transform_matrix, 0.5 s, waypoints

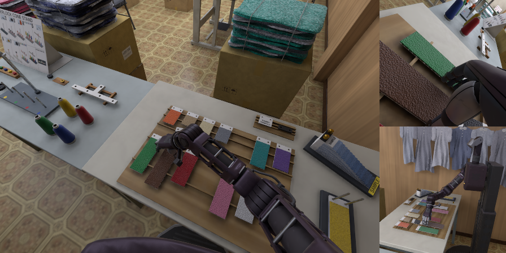R 400 185 815, 0 -1 -100, 19 98 -1, 77, tips 13 -6 105, 18 84 106, 3 84 105, -11 84 103, -23 83 88. Base. Head 15 54. Camera 121 19 1437, 56 15 -81, 26 -96 0
matrix: -0.982 0.189 -0.004 0.400 0.189 0.982 -0.007 0.185 0.002 -0.008 -1.000 0.815; gripper: 0.077; thumb: 0.013 -0.006 0.105; index: 0.018 0.084 0.106; middle: 0.003 0.084 0.105; ring: -0.011 0.084 0.103; little: -0.023 0.083 0.088
base: 0.000 0.000 0.000
head: 0.266 0.948

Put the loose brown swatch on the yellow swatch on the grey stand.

matrix: -0.982 0.189 -0.002 0.399 0.189 0.982 -0.003 0.184 0.001 -0.004 -1.000 0.813; thumb: 0.013 -0.007 0.105; middle: 0.003 0.085 0.105; little: -0.023 0.084 0.088
